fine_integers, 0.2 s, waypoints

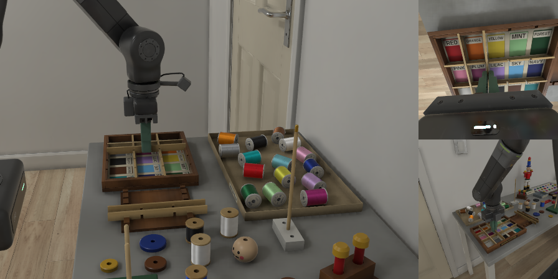R 446 49 34, 0 0 -100, -5 -100 0, 3. Base. Camera 357 -985 471, 20 90 -38, 98 -22 1
44569,4892,3407,-31402,709,21,286,0,0,0

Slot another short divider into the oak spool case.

44542,4938,2851,-31414,717,6,0,7,-7,-2
